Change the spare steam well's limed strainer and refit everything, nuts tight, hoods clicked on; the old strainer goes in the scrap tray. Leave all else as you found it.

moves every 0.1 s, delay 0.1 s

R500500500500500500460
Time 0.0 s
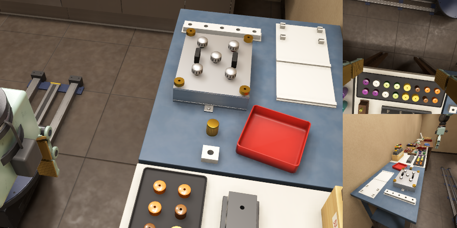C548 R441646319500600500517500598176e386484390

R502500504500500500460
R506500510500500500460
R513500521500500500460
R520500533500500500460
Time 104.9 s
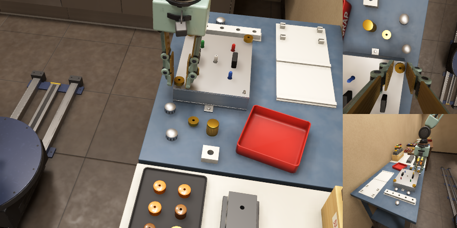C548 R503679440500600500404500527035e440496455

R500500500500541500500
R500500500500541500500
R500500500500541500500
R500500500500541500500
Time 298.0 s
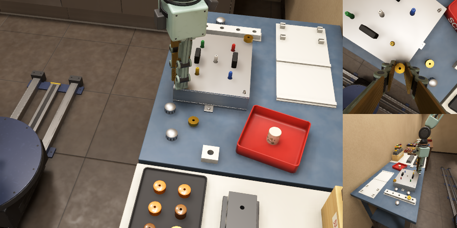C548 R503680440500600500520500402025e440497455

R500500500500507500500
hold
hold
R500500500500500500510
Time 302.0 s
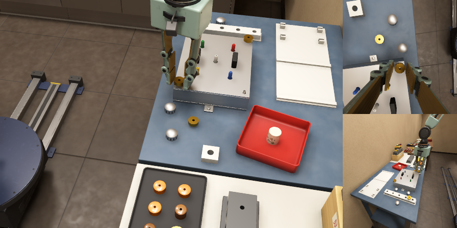C548 R502680440500600500407500537035e440496455

R500500499500466500479
R500500500500482500500
hold
hold
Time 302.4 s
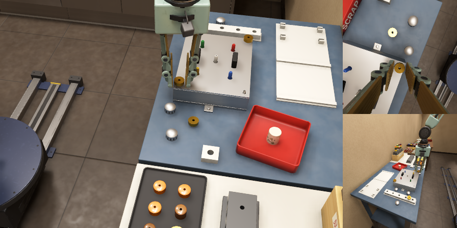C548 R502680440500600500400500498027e440496455

hold
R500500500
R500500500500508500500
R500500500500524500500
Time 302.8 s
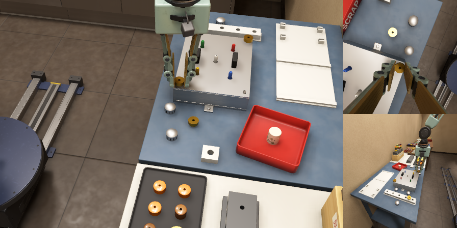C548 R503680440500600500400500500025e440496455

R500500500500537500500
R500500500500542500500
R500500500500542500500
R500500500500541500500
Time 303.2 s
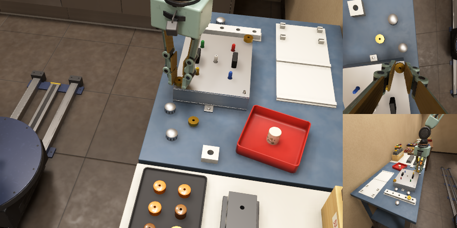C548 R503680440500600500413500550025e440496455

R500500500500541500500
R500500500500542500500
R500500500500542500500
R500500500500542499500
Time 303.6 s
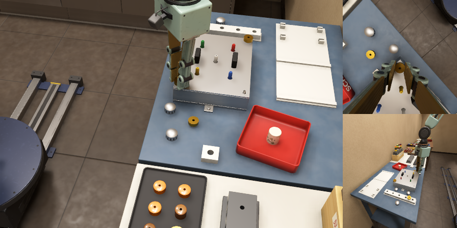C548 R503680440500600500458500591025e440497455

R500500500500542500500
R500500500500542500500
R500500500500541500500
R500500500500541500500
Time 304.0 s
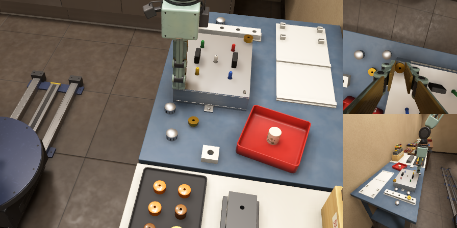C548 R503680440500600500525500597025e440497455

R500500500500542500500
R500500500500542500500
R500500500500542499500
R500500500500542499500
